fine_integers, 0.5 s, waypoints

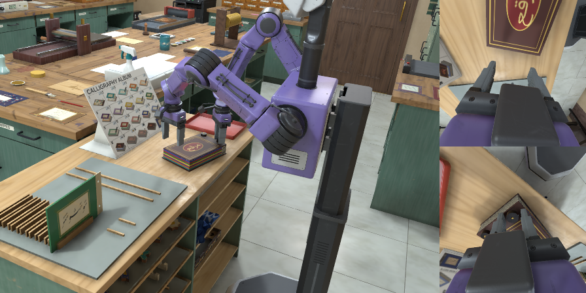R 396 -209 867, 0 1 -100, -65 76 1, 35. L 519 -2 923, -2 -5 -100, -94 34 0, 71. Base. Camera -96 1331 1614, 27 -86 -44, -94 -34 8
39565,-20921,86749,-10903,29455,160,3506,51890,-179,92265,17764,-25433,436,7087,0,0,0

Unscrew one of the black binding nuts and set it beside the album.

39538,-20918,86771,-14165,28051,130,410,51885,-178,92279,17786,-25417,455,7088,0,1,1
